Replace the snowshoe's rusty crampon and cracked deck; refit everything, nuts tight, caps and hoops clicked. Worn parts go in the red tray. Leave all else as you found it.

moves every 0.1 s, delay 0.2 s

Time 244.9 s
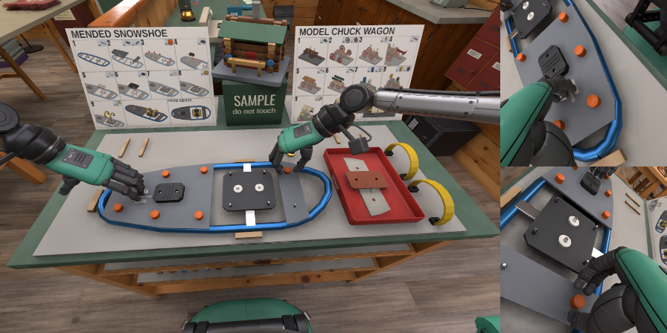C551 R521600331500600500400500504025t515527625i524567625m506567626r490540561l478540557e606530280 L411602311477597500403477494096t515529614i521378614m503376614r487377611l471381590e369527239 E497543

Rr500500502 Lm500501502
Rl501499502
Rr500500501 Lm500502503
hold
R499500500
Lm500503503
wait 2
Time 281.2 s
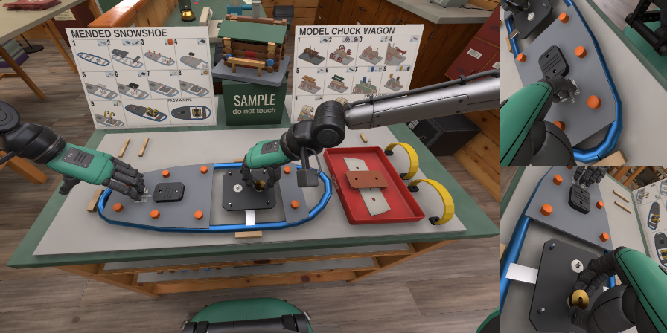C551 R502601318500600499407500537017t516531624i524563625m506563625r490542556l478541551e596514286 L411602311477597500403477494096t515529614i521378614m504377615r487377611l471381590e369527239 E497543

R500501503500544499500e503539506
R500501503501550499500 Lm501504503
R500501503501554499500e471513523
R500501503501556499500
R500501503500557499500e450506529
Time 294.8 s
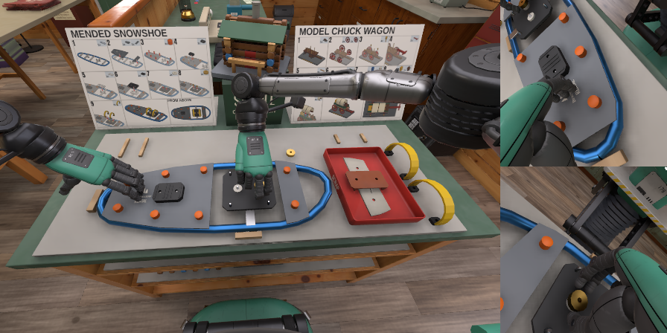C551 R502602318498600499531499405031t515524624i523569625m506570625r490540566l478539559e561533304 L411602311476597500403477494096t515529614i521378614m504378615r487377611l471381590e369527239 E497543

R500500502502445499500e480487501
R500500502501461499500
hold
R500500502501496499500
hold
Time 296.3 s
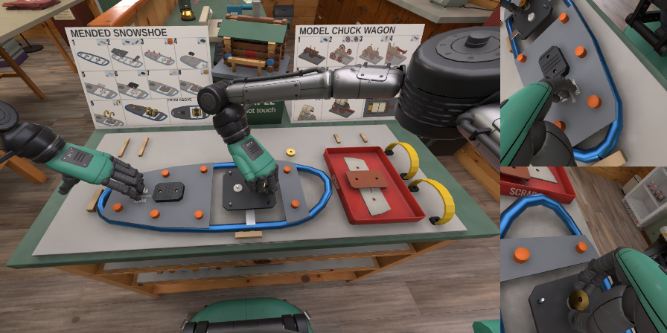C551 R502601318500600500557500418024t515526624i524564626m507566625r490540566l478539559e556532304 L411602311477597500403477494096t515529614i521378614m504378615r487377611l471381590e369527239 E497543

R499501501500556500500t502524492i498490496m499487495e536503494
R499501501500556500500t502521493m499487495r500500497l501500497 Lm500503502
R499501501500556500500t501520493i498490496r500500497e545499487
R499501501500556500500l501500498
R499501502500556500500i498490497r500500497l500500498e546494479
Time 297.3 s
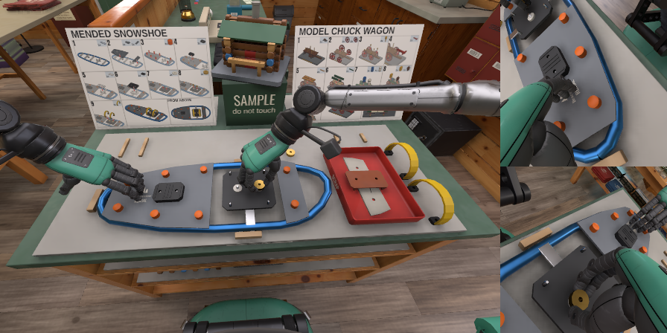C551 R502601318501600500402501480017t516531624i524562625m506563625r490541558l479540553e595528290 L411602311477597500403477494096t515529614i521378614m504378615r487377611l471381590e368527239 E497543

R499501504501536500500
R500501503501531500500t499521493r500501499l500501499e496474496
R500501503500529499500e500492498
R500502502500530499500e507515499 Le500499503
R499502502500536499500i498491497r499501499e509535501
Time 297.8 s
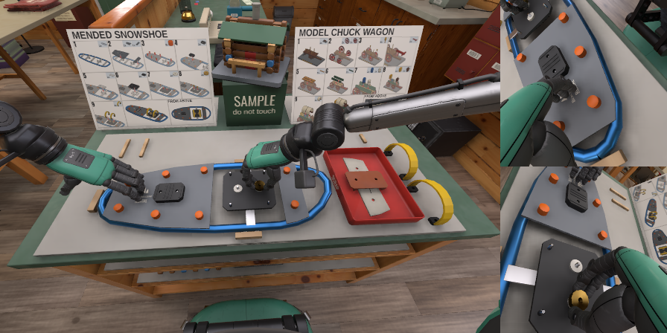C551 R502601318500600499408500540017t515530624i524562625m506563625r490542557l478541552e596515286 L411602311477597500403477494096t515529614i521378614m504377614r487377611l471381590e369527239 E497543

R500502503500543499500e504538505
R500501503501550499500
R500501503501555498500
R500501503501557498500e459510529
R501501503501557498500 Lm501504503
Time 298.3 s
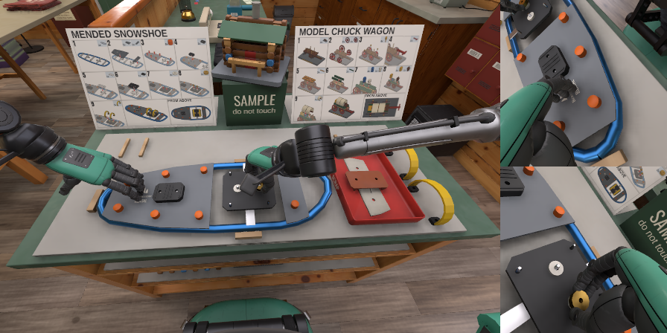C550 R502601318499600499463501593017t514530624i524561625m505563625r490543556l478541551e594529291 L411602311476597500403476494096t515529614i521378614m504377614r487377611l471381590e369527239 E497543

R501501502501557498500e450510526
R501501502500557498500e449511521 Lm501504504
R501501502500557498500e448496516
R501501501500557498500e449480512
R501500501500557498500e451468506
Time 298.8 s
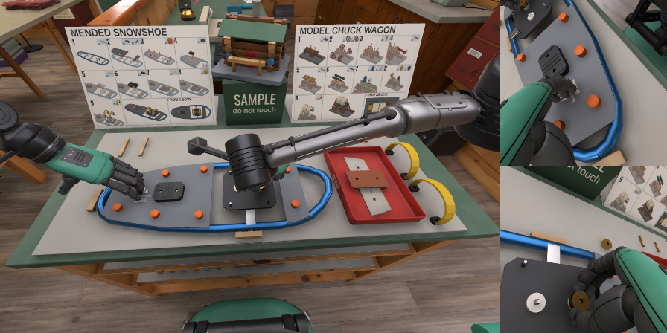C551 R502601318498600500558501581017t513529624i524561625m505563625r490543556l478541551e570533302 L411602311477597500403477494096t515529614i521378614m504377615r487377611l471381590e369527239 E497543

R501500501499556498500e460478503
R500499501499541499500
R500500500499520499500t504522492i499493498e489500501
Rt505521493i499494498 Lm500505503
Rt505516496i499496499m501491497
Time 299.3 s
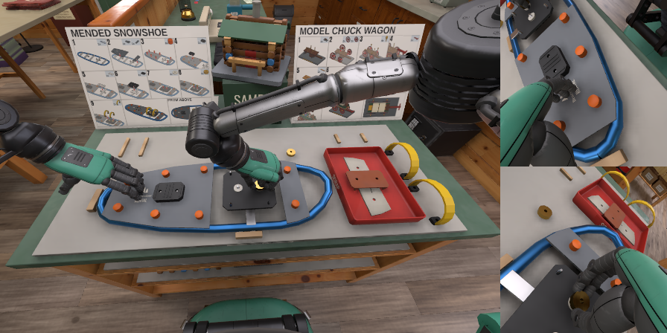C551 R502601318499600500598501518017t512530624i524561625m505563625r490543556l478541551e554524304 L411602311477597500403477494096t515529614i521378614m505377615r487377611l471381590e369527239 E497543

Rm500491497 Lm500504502
R500500501t501507498i499498499m500496498
R500500501500499500500t498500500i500499500m499500500
Rt498499500i500501500m500501500 Lm500504503
R500500501500498500500t499499500m500501500
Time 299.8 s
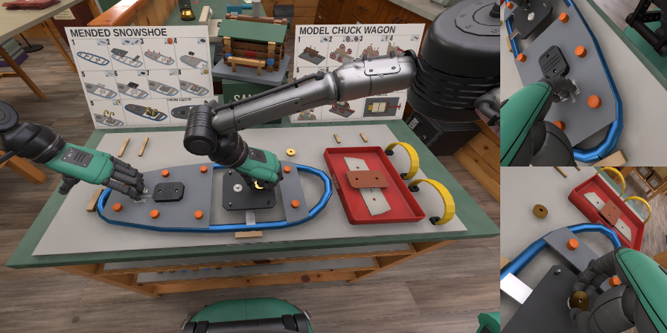C551 R502601318500600500598500518020t513528624i524562625m506564626r490543556l478541551e554524304 L411602311477597500403477494096t515529614i521378614m504378615r487377611l471381590e369527239 E497543

R500500501499484500500t500499499i500502499m500502499
R500501500499464500500t500497499i500504499m500504499
R500500500500450500500t501496500i500506501m500505500r500500503l500499502e519482495
R500500500500445500500t502497500i500505501r500499504l501498506
R500500501500444500500i500503501r500498507l500499504e532480490
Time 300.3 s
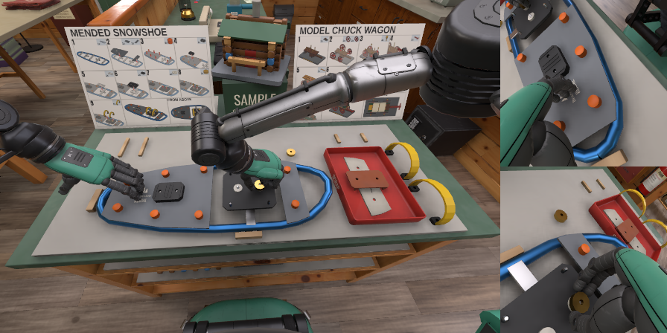C551 R502601318500600499582501558028t513524624i524566625m505568625r490542557l478541552e558520303 L411602311477597499403477494096t515529614i521378614m504377615r487377611l471381590e369527239 E497543

R500500501499444500500t501500500i500502500m501500500r500499504
R499500501499444501500r500501503l500500502e544485483
R500500500499444501500r500500502 Le501499505
R500500500499444501500r500500502e552501477
R500499501500444501500l501500502
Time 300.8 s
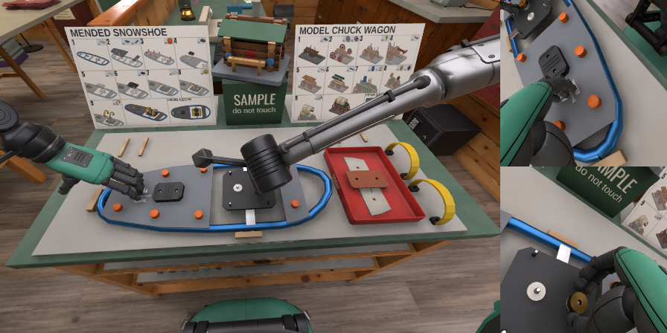C551 R502601318501600499496501600032t515523624i524570625m506570625r490541564l478540557e578511295 L411601310477597499403477494096t515529614i521378614m504378615r487377611l471381590e368527239 E497543

R500502500499447501500r500500501
R500500501499451502500r500499501
R499499502499457502500l500499501e498474490 Lm500504503
R499498503500467502500r500499501
R499498504500477501500e486478499
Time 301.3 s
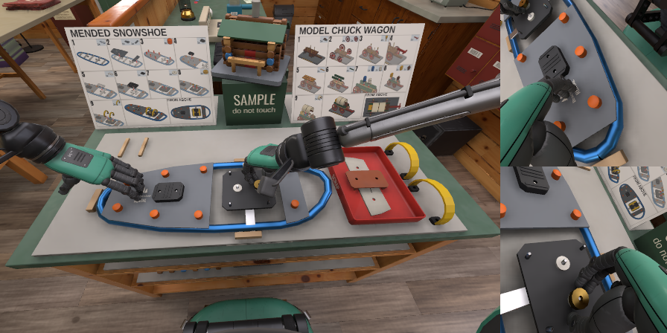C551 R502602317501600499419502558032t515523624i524570625m506570625r490540565l479539559e591508287 L411602311476597500403477494096t515529614i521378614m504378615r487377611l471381590e368527239 E497543

R500499503500482501500e498501501
R499500502500482501500
R500501501500481500500e521537502
R499501500499477500500e523548503
R499501500499467500500e515557505
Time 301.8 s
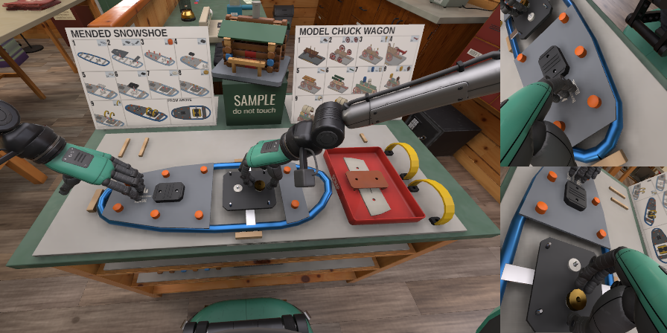C551 R502602318500600500403500525032t515523624i524570625m506570625r490540566l478539560e592510287 L411602311477597500403477494096t515529614i521378614m504378615r487377611l471381590e369527239 E497543

R499501500499458500500e503555509
R500500501500452501500
R499501500500447501500
R498500501500444501500e462514524
R498500501499443500500
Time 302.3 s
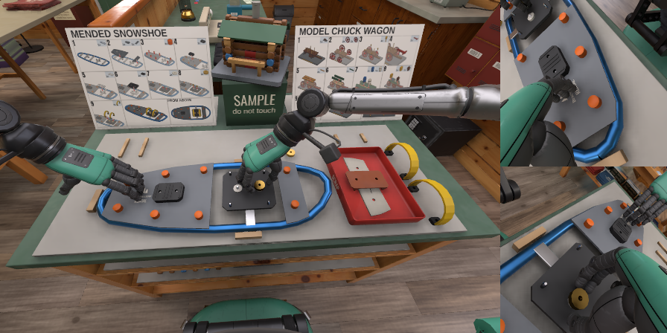C551 R502602318500600500412500453032t515523624i524570625m506570625r490540566l478539560e591533292 L411602311476597500403476494096t515529614i521378614m504378615r487377611l471381590e368527239 E497543

R498500501500443500500e452503522
R499500501500443500500
R499499501501443499500e451494515
R499500501501444499500e454490511 Lm500503503
R500500502501444499500
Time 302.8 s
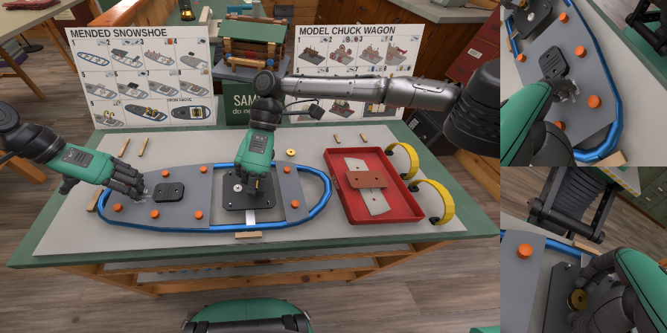C551 R502601318498600499492499400032t515523624i524570625m506570625r490540566l478539560e569535302 L411602311477597500403477494096t515529614i521378614m504378615r487377611l471381590e368527239 E497543

R500500502501443499500e466491504
R500500502502443499500
R500500502502445499500e479487501
R500500501501461498500
R500499502
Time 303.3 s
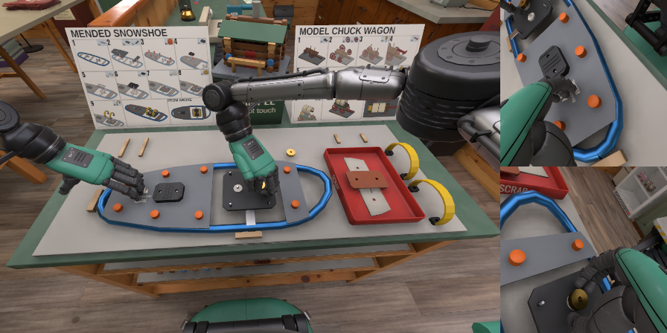C551 R502602318498600498579500439032t515523624i524570625m506570625r490540566l478539560e554531304 L411602311477597500403477494096t515529614i521378614m504377615r487377611l471381590e369527239 E497543

R500500502501496499500 Lm500504503
hold
Ri500498500m500498500
R500500501501501500500t500504500i500495500m500495500
Rm500495500
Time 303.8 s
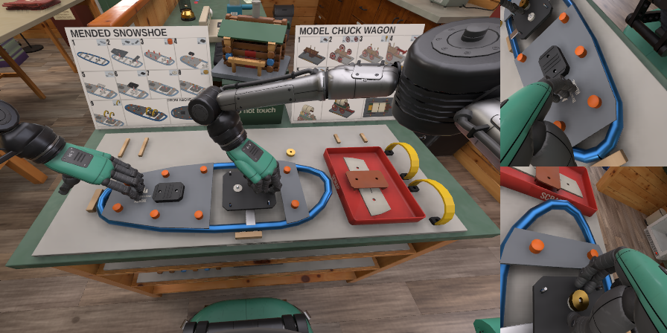C551 R502601318500600499588499452031t515523624i524570625m506569625r490540566l478539560e552529304 L411602311477597500403477494096t515529614i521378614m504378615r487377611l471381590e369527239 E497543

R500500500500502500500i500495500m500495500
R499500500500503500500t500503500i500495500m500499500
R499500501500518500500t500503501i500495500
R499501501500537500500i500497500e509507500
R499501501500551500500t500505500i499500499
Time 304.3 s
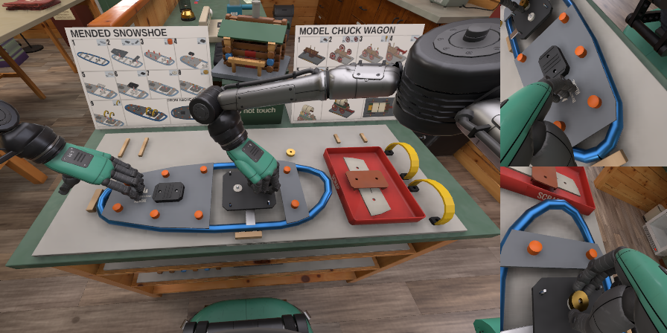C551 R502601318500600500582500443022t515528624i524563626m507566626r490540566l478539560e553530304 L411602311477597500403477494096t515529614i521378614m504377615r487377611l471381590e369527239 E497543

R499501500500555500500t501508498i499494498m500495498r500500499l501500499e524508498
R499501500500556500500t502518494i498489496m499490496r500500497l501501497
R499501500500556500500t502523491i497485495m499487494e536504494
R499501501500556500500t502518493i497488496m499490496r500500497l501500497
R498500501500556501500m500491497r500500497l501500498e545499487
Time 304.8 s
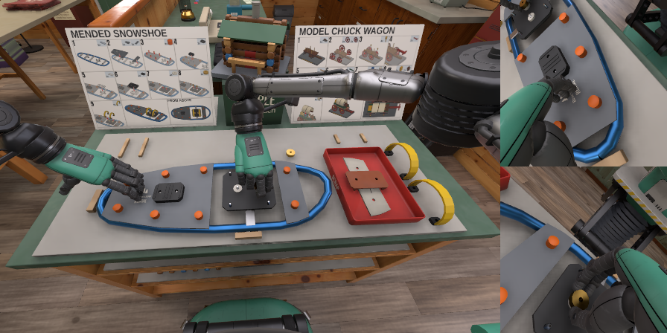C551 R502602318501600500501500400017t515531624i525562625m506564625r490540564l479539557e566534303 L411602311477597500403477494096t515529614i521378614m504378615r487377611l471381590e368527239 E497543

R498500501500556501500t501519493i498487496l501500498
R499501502500556500500t501522492i497486495m500490496r500500497l500500498e546494479
R499501502501556500500t501525491i497485495m500489496l500500498
R499501502501556500500t502527490r500501497l500500498e538484476
R499501503501551500500l500501498 Lm500503503
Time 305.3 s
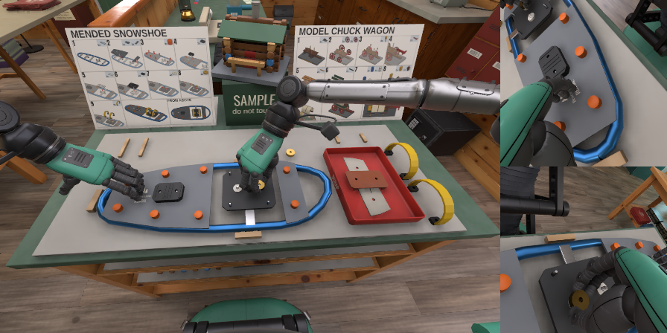C550 R502602318501600499416500445017t516530624i525561625m506563625r490540560l479539554e588532294 L411602311476597500403476494096t515529614i521378614m504378615r487377611l471381590e368527239 E497543

R499501503501545500500r500501498e516474485
R499501504501540500500
R500501504501535500500r500501499l500501499e496464493
R500501503501531500500e493472497
R500501503500528499500e499490498 Lm501503502
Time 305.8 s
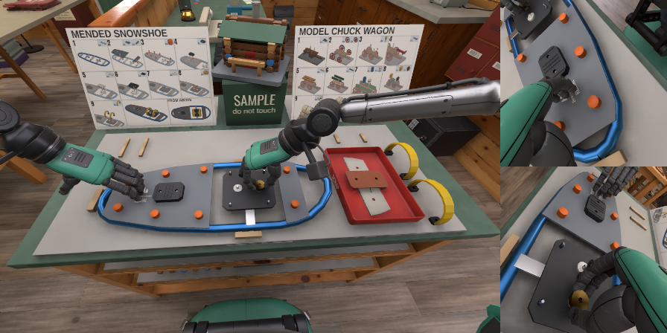C550 R502602318500600499402500521017t516530624i525561625m506563625r490541557l478541552e596518287 L411602311476597500403477494096t515529614i521378614m503377615r487377611l471381590e368527239 E497543

R500501502500529499500t501527490r500501499l500501499e507514499
R500502502500535498500e509533501 Le500498505
R500502503501543498500e505539505
R500501503501549499500
R500502503501554499500 Lm500504503
